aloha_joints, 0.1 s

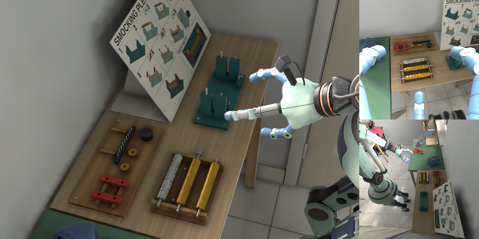R joints -76 0 138 -74 69 -106, 274 247 344, 82 -17 -54, -43 -81 -39, 111, tips 0 -66 147, 54 31 147, -54 31 147. Torso joints 289. Base. Camera 171 927 1051, 24 -64 -73, -95 -31 -4
[-1.326, 0.005, 2.404, -1.290, 1.206, -1.850, 0.78, 0.000, -0.066, 0.147, 0.054, 0.031, 0.147, -0.054, 0.031, 0.147, 0.289, 0.000, 0.000, 0.000]

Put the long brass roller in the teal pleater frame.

[-1.271, -0.010, 2.365, -1.217, 1.193, -1.715, 0.66, 0.000, -0.059, 0.147, 0.044, 0.025, 0.147, -0.044, 0.025, 0.147, 0.289, 0.000, 0.000, 0.000]
